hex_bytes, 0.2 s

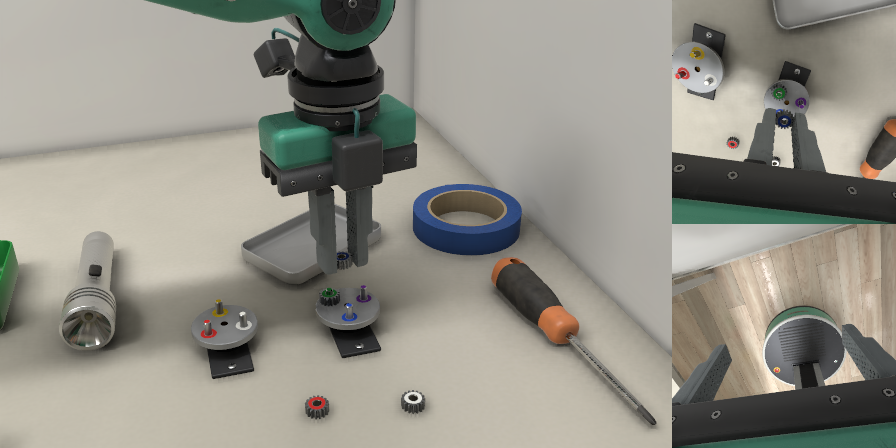R 290 83 -109, 0 100 0, 16 0 -99, 110. L -5 313 522, 0 100 0, 92 0 40, 17. Camera 389, -2 48 88, 100 3 0

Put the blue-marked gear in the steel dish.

800801800800800800000A0D86C791800800800FFF
